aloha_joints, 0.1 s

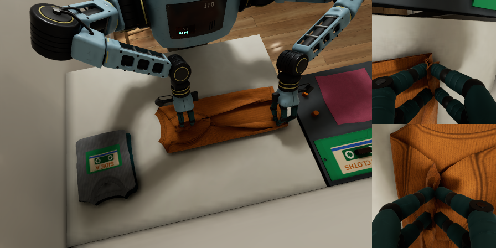R joints 130 32 -130 135 -103 58 102, 402 -105 49, 41 0 -91, -91 0 -41, 0, tips 18 -7 132, 19 9 131, -19 7 132, -19 -10 132. L joints 112 71 -122 133 -124 63 72, 474 244 37, 54 0 -84, 84 0 54, 0, tips 18 2 131, 19 -13 130, -19 -9 131, -19 7 132. Torso joints 559. Base. Camera 677 -139 754, -35 4 -93, 21 98 -4
[1.951, 1.231, -2.136, 2.313, -2.172, 1.096, 1.251, 0.00, 0.018, 0.002, 0.131, 0.019, -0.013, 0.130, -0.019, -0.009, 0.131, -0.019, 0.007, 0.132, 2.277, 0.555, -2.267, 2.363, -1.797, 1.018, 1.784, 0.00, 0.018, -0.007, 0.132, 0.019, 0.009, 0.131, -0.019, 0.007, 0.132, -0.019, -0.010, 0.132, 0.559, 0.000, 0.000, 0.000]

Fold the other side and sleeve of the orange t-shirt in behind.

[1.947, 1.243, -2.140, 2.328, -2.198, 1.095, 1.262, 0.01, 0.018, -0.026, 0.110, 0.019, 0.028, 0.100, -0.019, 0.034, 0.096, -0.019, -0.035, 0.095, 2.274, 0.553, -2.269, 2.370, -1.807, 1.019, 1.796, 0.00, 0.018, 0.024, 0.110, 0.019, -0.034, 0.096, -0.019, -0.036, 0.095, -0.019, 0.033, 0.096, 0.559, 0.000, 0.000, 0.000]
